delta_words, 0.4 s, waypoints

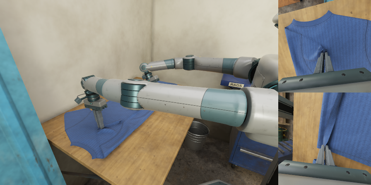R 150 509 1053, 43 87 -26, -74 50 45, 4. L -222 511 679, 12 99 -7, -85 14 52, 6. Base. Camera 538, 0 41 91, 100 1 0

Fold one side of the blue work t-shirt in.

R left 6 up 2 away 4 tipaway 2 tipleft 3 open 24 L left 6 away 4 tipaway 1 tipleft 3 open 22 B500500500
